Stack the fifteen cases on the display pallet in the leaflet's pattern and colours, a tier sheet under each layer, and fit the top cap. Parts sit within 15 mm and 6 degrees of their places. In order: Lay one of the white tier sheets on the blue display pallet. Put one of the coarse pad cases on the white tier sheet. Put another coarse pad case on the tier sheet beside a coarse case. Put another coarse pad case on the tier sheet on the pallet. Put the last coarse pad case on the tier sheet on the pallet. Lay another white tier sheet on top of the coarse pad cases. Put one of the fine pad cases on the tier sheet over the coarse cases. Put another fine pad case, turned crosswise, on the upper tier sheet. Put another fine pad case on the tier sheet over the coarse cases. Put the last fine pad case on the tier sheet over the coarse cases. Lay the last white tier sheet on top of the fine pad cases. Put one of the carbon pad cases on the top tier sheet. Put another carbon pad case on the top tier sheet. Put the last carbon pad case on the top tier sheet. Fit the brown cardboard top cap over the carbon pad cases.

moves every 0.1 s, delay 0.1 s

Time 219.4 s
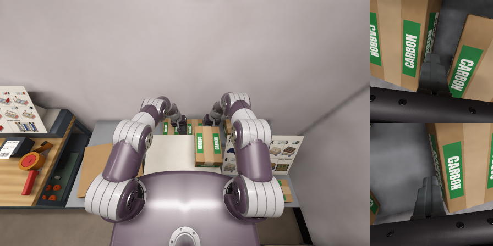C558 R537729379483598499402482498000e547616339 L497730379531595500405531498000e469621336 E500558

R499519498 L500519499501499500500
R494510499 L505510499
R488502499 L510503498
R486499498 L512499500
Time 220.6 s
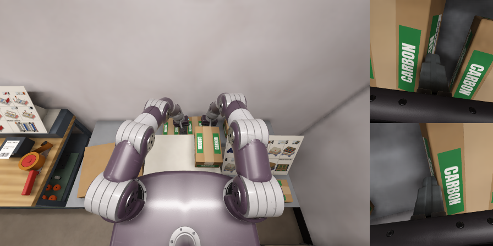C558 R533726379484599500401484497000e544612339 L501726379529596501404529497000e473617336 E500558

hold
L505497499
L505497499
hold
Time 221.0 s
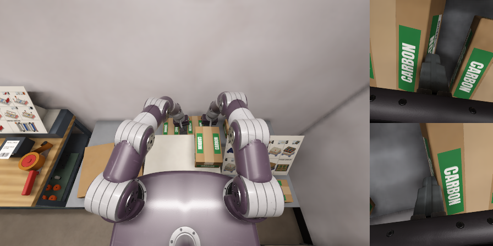C558 R533725379484599499401484497000e544612339 L501726379529596501404529497000e473617335 E500558

R494497498 L505497499
R494490498 L505489499
R494480497500500501500 L504480498
R493467496 L504467497500501499500
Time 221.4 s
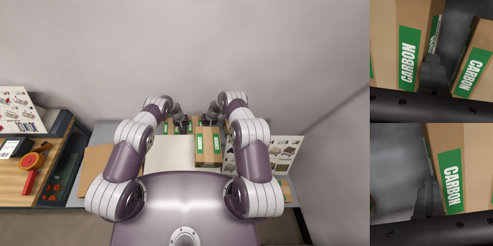C558 R533721378485599500401485497000e543607338 L501722378529596501404529497000e473612335 E500558

R493457494500500501500 L503456495500501500500
R492449494500500500500 L503448494500501500500
R492446493 L502444494500501500500
R491444493499500501500 L502443495499500500500
